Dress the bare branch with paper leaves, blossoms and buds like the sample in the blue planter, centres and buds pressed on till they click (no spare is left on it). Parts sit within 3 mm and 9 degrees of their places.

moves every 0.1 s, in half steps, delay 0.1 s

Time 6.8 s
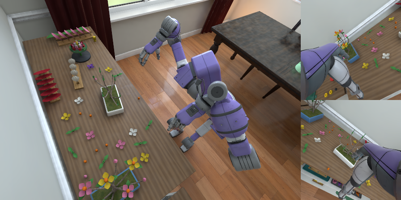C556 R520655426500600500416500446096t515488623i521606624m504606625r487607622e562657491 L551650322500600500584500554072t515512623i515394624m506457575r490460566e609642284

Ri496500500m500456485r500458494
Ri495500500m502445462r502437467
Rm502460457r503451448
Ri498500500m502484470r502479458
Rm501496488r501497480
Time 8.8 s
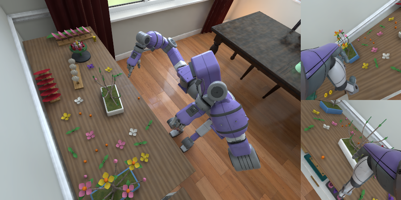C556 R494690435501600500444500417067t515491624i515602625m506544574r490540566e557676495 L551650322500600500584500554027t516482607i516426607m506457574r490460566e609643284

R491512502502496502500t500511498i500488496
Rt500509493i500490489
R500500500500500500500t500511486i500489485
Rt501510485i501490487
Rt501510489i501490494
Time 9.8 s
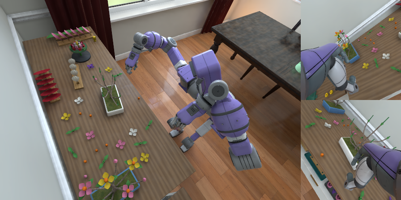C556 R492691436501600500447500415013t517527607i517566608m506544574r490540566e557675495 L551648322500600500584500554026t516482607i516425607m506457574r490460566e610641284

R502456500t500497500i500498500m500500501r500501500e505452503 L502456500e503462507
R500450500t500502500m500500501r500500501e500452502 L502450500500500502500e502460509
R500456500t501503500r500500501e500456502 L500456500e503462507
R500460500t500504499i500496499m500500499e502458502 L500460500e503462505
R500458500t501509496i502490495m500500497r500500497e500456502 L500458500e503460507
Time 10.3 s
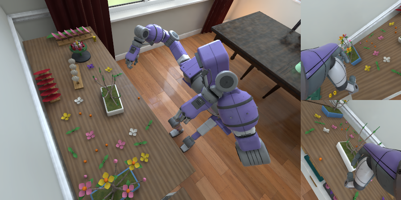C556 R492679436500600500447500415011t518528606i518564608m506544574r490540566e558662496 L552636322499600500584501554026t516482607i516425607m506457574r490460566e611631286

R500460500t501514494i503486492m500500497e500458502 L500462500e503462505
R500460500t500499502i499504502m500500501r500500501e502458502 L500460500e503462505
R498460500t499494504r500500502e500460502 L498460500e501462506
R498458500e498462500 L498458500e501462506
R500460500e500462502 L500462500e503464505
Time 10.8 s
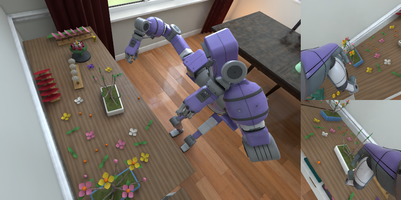C556 R492667436500600500447500415006t517532606i518563608m506543574r490540566e558650496 L552624323499600500584501554026t516482607i516425607m506457574r490460566e612620288

R500462500e500464502 L500462500e503464505
R500462500t500499500e500464502 L500462500e503464505
R498462500e498464500 L500462500e503464505
R498464500e496468499 L500464498e501466504
R500462500e496468499 L498462498e501464504
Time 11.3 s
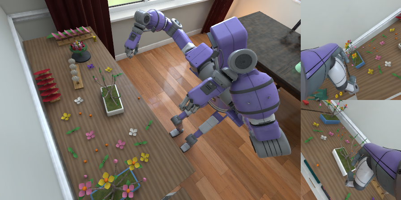C556 R492656436500600500447500415009t517530607i518564608m506543574r490540566e557640496 L552614323499600500584501554026t516482607i516425607m506457574r490460566e612611289

R500462500e498464500 L498462500e501462504
R500458500e498460500 L500458500e501460506
R500460498e496464499 L500460500e501462506
R498466498e500464500 L498466500e502464502
R498476500e504460503 L498478500500500498500e502472498
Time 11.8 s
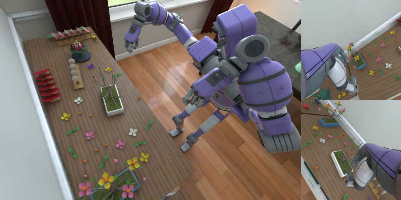C556 R492646435500600500447500415009t517530607i518564608m506543574r490540566e556631496 L552603322499600500584501554026t516482607i516425607m506457574r490460566e613601290

R498488500500500498500e504470501 L498490498
R500498500e502490500
Re500502500
hold
hold
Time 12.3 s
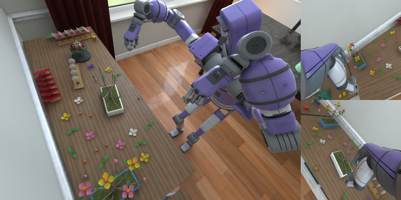C556 R492644435501600500447501415009t517530607i518564608m506543574r490540566e557625496 L551601322500600500584500554026t516482607i516425607m506457574r490460566e613597290

hold
B501500503
B504500511
B508501523
B512501536
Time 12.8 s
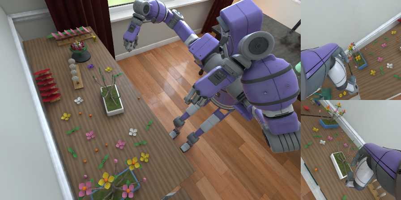C556 R490644432501600500448500414009t517530607i518564608m506543574r490540566e555625495 L552601320500600500583500556026t516482607i516425607m506457574r490460566e614597289

B516502547
B519502556
B522502564
B523503570
L498500500 B525503575
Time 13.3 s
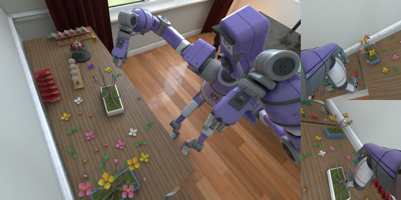C556 R479644395501600500467500406009t517530607i518564608m506543574r490540566e532625472 L562601298500600500570500571026t516482607i516425607m506457574r490460566e628597281

B526503578
B526503577
B525504574
B523503571
B522503566
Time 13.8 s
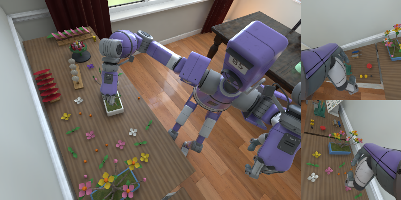C556 R477644340501600501495501400009t517530607i518564608m506543574r490540566e506626429 L584601271500600500547500588026t516482607i516425607m506457574r490460566e651597273

B520502559
B516502548
B512501538
B509501528
B505500515
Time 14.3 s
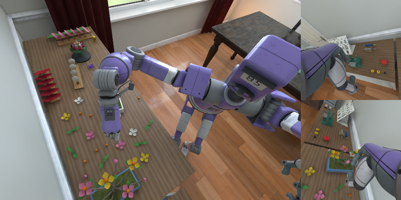C556 R484644305500600501514501401009t517530607i518564608m506543574r490540566e495626395 L603601257500600500529500596026t516482607i516425607m506457574r490460566e670597272

hold
hold
hold
hold
hold
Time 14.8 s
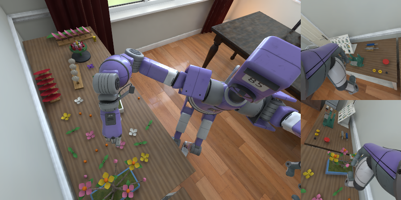C556 R485644302500600500516500401009t517530607i518564608m506543574r490540566e494625390 L604601256500600500528500596026t516482607i516425607m506457574r490460566e672597272

hold
hold
R488524498500490502500
R477550493497480505500
R465570491496472507500
R457582489496466507500
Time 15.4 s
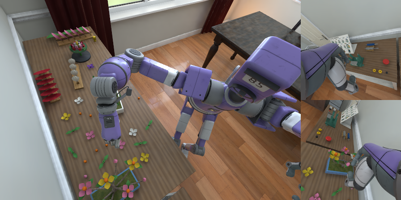C556 R483649301499600500523500403009t517530607i518564608m506543574r490540566e494626391 L604601256500600500528500596026t516482607i516425607m506457574r490460566e672597272

R456590485494462507500
R456588485494462509500
R456592485494462509500
R460590486493464507500
R462592486493462507500
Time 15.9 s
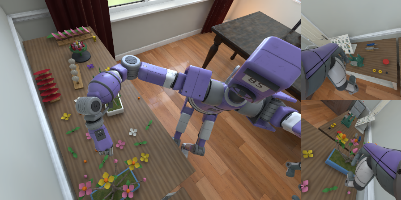C556 R471672297493600493554498416009t517530607i518564608m506543574r490540566e491633384 L604601256500600500528500596026t516482607i516425607m506457574r490460566e672597272

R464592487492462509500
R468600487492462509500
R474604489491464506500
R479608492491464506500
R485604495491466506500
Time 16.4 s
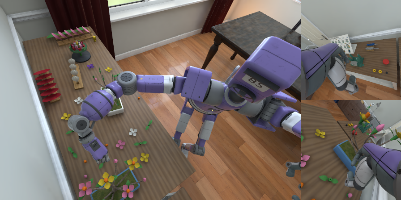C556 R462699293492598482580495440009t517530607i518564608m506543574r490540566e490647369 L604601256500600500528500596026t516482607i516425607m506457574r490460566e672597272

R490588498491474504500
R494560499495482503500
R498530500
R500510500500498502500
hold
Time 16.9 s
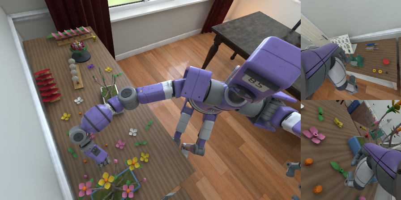C556 R459719292495597475591494459009t517530607i518564608m506543574r490540566e492659357 L604601256500600500528500596026t516482607i516425607m506457574r490460566e672597272

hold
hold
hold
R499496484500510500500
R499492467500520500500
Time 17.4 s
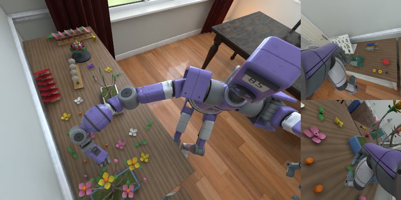C556 R459719292494596474591495458009t517530607i518564608m506543574r490540566e492659358 L604601256500600500528500596026t516482607i516425607m506457574r490460566e672597272

R500492451500528500500e500494498
R499494443500534500500
R497500453500530500500
R498506469498522500500
R499506484498512502500
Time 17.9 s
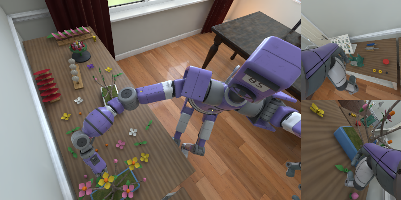C556 R459718281488597477578495437009t517530607i518564608m506543574r490540566e492658356 L604601256500600500528500596026t516482607i516425607m506457574r490460566e672597272

hold
hold
R500500500500500500500
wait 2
R500500492
R500500482
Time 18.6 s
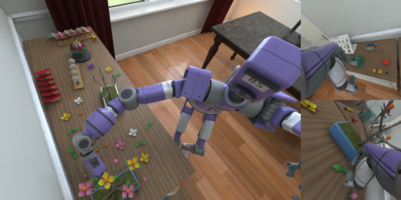C556 R459719279486596477574495433009t517530607i518564608m506543574r490540566e492659356 L604601256500600500528500596026t516482607i516425607m506457574r490460566e672597272

hold
R499500496
hold
R500500500
R502502500
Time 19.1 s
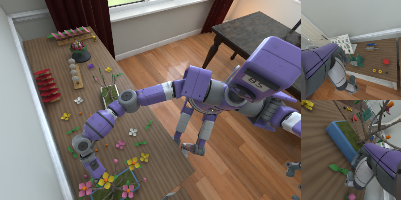C556 R458719276486596477574495433009t517530607i518564608m506543574r490540566e493659353 L604601256500600500528500596026t516482607i516425607m506457574r490460566e672597272

R504516501
R506528499
R506534499
R504534499
R502530498
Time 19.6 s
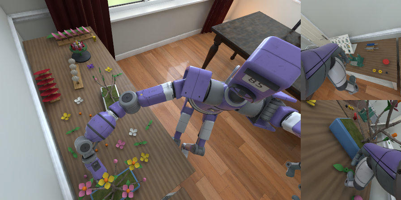C556 R460725276486596478574495433009t517530607i518564608m506543574r490540566e494662353 L604601256500600500528500596026t516482607i516425607m506457574r490460566e672597272

R500522500
R500512502
hold
hold
Rt500503500i500497500
Rt501505500i501495500
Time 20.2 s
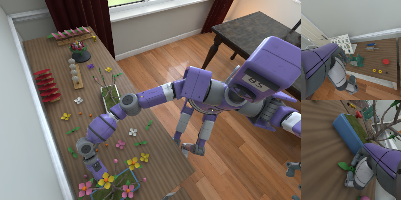C556 R460728276486596477574495433009t517530607i518564608m506543574r490540566e495664351 L604601256500600500528500596026t516482607i516425607m506457574r490460566e672597272

Ri501495500
Rt500503500i501494500
hold
Rt500498499i500499499
Rt500499498i500499498m500500498r500500498
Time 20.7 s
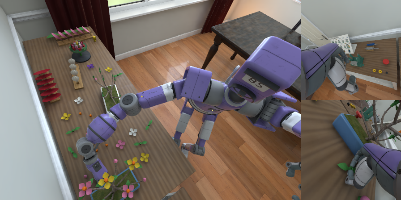C556 R460728276486596477574495433002t517534607i519558609m506543574r490540566e495664351 L604601256500600500528500596026t516482607i516425607m506457574r490460566e672597272

Rt500502498i500498498m500500497r500500497
Rm500500497
Ri500498500m500500498r500501498
Rm500500498
R500496500r500500499
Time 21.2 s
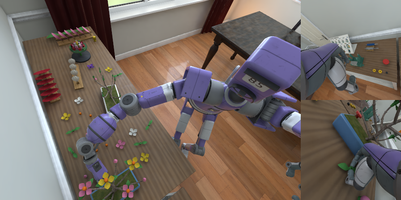C556 R460728276486596477574495433001t517534606i518557608m506544570r490541563e495664351 L604601256500600500528500596026t516482607i516425607m506457574r490460566e672597272

R500472500500496500500r500500499
R499444504500490500500
R501418516500484500500
R504398529500480500500e481450535
R508396540500482498500
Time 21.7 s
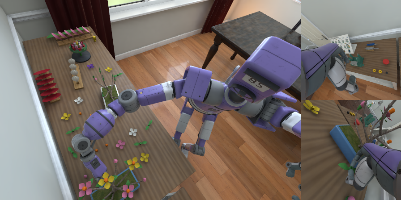C556 R460715278488596476580495440001t517534606i518557608m506544569r490541561e493659354 L604601256500600500528500596026t516482607i516425607m506457574r490460566e672597272

R515402548500484498500
R522402551500486500500
R532406553500488500500t501500501
R545414550500492498500
R556418546500494498500t500501500i500497499
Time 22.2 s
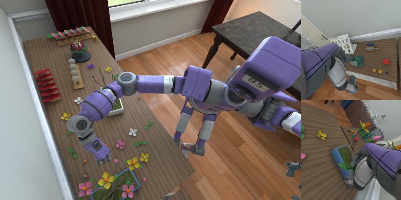C556 R466688292491596475587496451001t518534606i518557608m506543569r490541561e489645370 L604601256500600500528500596026t516482607i516425607m506457574r490460566e672597272

R572424535
R585436523500500498500
R596448509501504496500
R603458496501506496500e513470535
R606470483498506498500e507490518
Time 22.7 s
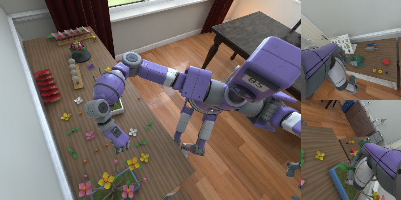C556 R488670298491597476587496451001t518534607i518556608m506543569r490541561e492629387 L604601256500600500528500596026t516482607i516425607m506457574r490460566e672597272

R608478471498506498500
R606484462498506498500
R603490458498506498500
R604496452500508500500
R602500449500508500500
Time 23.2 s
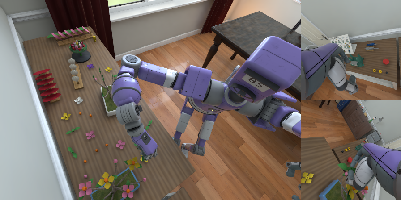C556 R516665290490596476584495446001t518534606i519556608m506543569r490541561e492631385 L604601256500600500528500596026t516482607i516425607m506457574r490460566e672597272

R601500445498506498500
R597502444498506498500
R595504442498506500500
R595508442500506500500
R594508441500506498500e527532387
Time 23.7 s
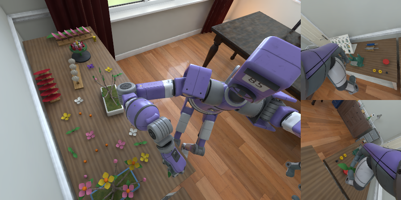C556 R543666275488596476580495441001t518534606i519556608m506543569r490541561e490649357 L604601256500600500528500596026t516482607i516425607m506457574r490460566e672597272

R589508443498506498500
R571508453498504500500
R554506466
R526504483
R507502495t501503499
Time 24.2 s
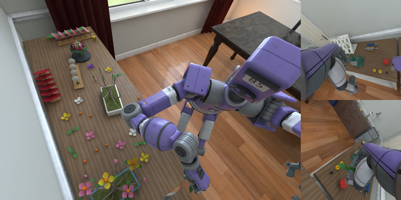C556 R563668262488596477578495438001t518534606i519556608m506543569r490541561e499656331 L604601256500600500528500596026t516482607i516425607m506457574r490460566e672597272

hold
R500500500500500500500
hold
B499498495
B496495487
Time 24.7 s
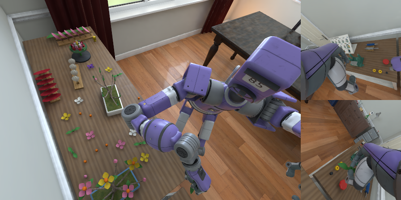C556 R563668262488596477578495438000t518535606i518556608m506543569r490541561e499656330 L604601256500600500528500596026t516482607i516425607m506457574r490460566e672597272

B493492478
B490488469
B487485460
B485482452
B482480444
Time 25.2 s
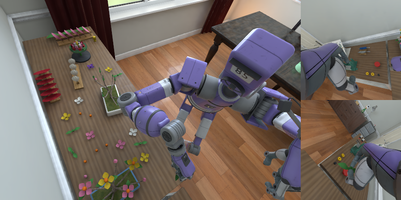C556 R547668275485596478571495429000t518535606i518556608m506543569r490541561e493656347 L587601265500600500538500592026t516482607i516425607m506457574r490460566e659597273

B480478439
B478476433
B477474427
B475473423
B474472421
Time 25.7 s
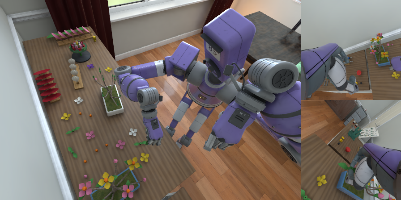C556 R517668312480596482551495414000t518535606i518556608m506543569r490541561e483656393 L553601291500600500560500580026t516482607i516425607m506457574r490460566e626597281

B474471421
B474471419
B474472420
B474472420
B475473424
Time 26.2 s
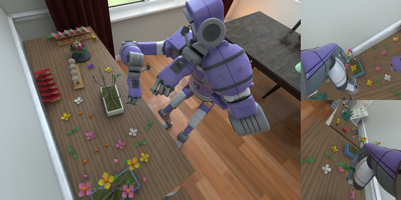C556 R495668364476596489523495403000t518535606i519556608m506543569r490541561e486656452 L523601333500600500581500558026t516482607i516425607m506457574r490460566e590597302

B476473427
B478475431
B480477437
R500500498 B482480443
B484482450
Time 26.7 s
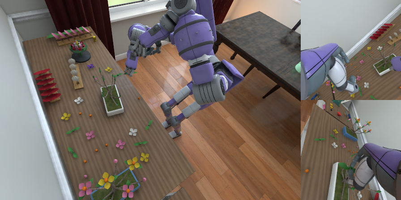C556 R489668412474596496497495400000t518535606i519556608m506543569r490541561e504656500 L508601375500600500594500535026t516482607i516425607m506457574r490460566e564597328

B488485460
B490488468
B493492477
B496495486
hold
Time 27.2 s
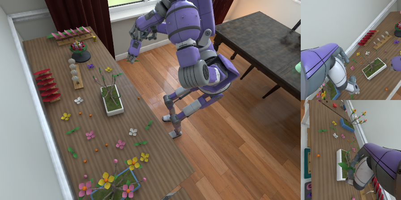C556 R491668436474596499484494401000t518535606i519556608m506543569r490541561e519656524 L505601397500600500597500523026t516482607i516425607m506457574r490460566e553597345

hold
hold
hold
hold
hold
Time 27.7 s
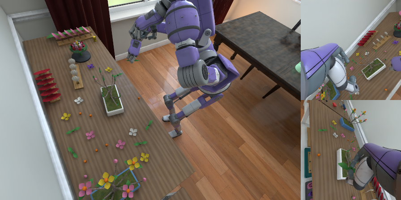C556 R491668437474596499484495401000t518535606i519556608m506543569r490541561e519656525 L505601397500600500597500522026t516482607i516425607m506457574r490460566e552597346

hold
R496500497
R485502485500504500500t500501500
R470506467500510500500
R453508450500516500500m500500501r500500501
R441510439500518500500
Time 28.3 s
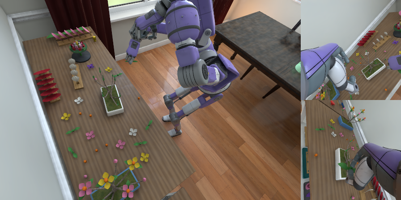C556 R487669433474597500480495402000t518534607i519556608m506543569r490541561e517656521 L505601398500600500597500522026t516482607i516425607m506457574r490460566e552597346

R434510434500518500500
R434510432500520502500t500501499m500500501
R437512436500518502500
R444514442500516502500
R457516459500514502500t500501500
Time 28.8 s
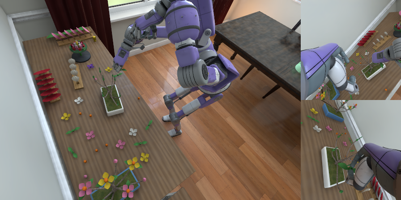C556 R471672416475597505464496407000t518534606i519556608m506543570r490541562e509657501 L505601397500600500597500522026t516482607i516425607m506457574r490460566e552597346

R473518474500510502500
R488512489500506502500
hold
hold
hold
